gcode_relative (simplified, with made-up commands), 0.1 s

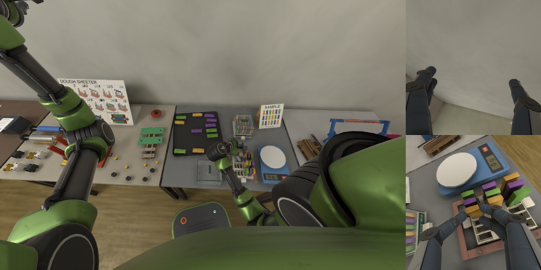R 358 -318 76, -21 -64 -74, -86 49 -17, 21, tips 0 -20 145, 12 20 147, -12 17 145. L 714 346 728, 94 17 28, 26 16 -95, 126, tips 0 75 145, 12 -74 147, -12 -74 147. Base. Head -14 57. Camera 102 -16 781, 53 -13 -84, -24 -97 0

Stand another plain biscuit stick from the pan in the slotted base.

T1 G91 G1 X0.0 Y0.0 Z0.0 A0.0 B0.0 C0.0 S20.1
T1 M100 (thumb) 0.0 -2.3 -0.4
T1 M100 (index) 0.0 1.0 1.0
